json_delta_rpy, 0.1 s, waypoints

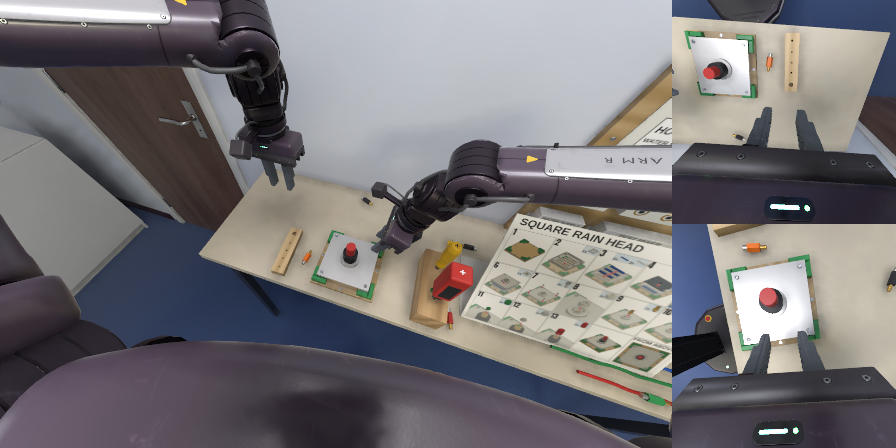R 435 -48 150, 9 34 -93, 97 -25 0, 34. L 475 191 280, 0 0 -100, 20 98 0, 30. Base. Camera 129 12 633, 58 9 -81, 16 -99 0

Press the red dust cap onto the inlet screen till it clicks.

{"right": {"position": {"x": -0.1, "y": -22.8, "z": 3.6}, "rotation": {"roll": -3.7, "pitch": 1.0, "yaw": -5.5}}, "left": {"position": {"x": -0.6, "y": -0.4, "z": 0.2}, "rotation": {"roll": 0.0, "pitch": -0.1, "yaw": -0.3}}, "base": {"forward": 0.0, "left": 0.2, "turn_left": 0.0}}
